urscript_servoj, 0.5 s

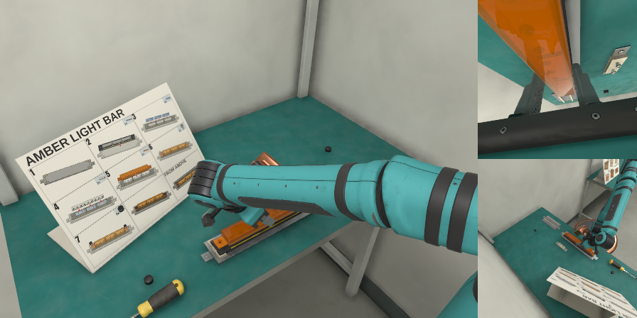R joints -14 -10 127 -36 79 121, 488 -29 46, -5 -61 -79, 100 -8 0, 38. Camera 26 399 732, 62 -47 -63, -61 -79 -1
servoj([-0.2408, -0.1753, 2.2195, -0.6368, 1.3833, 2.1098])
rq_move(166)

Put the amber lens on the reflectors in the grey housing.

servoj([-0.2400, -0.1679, 2.2290, -0.6385, 1.3696, 2.1193])
rq_move(255)
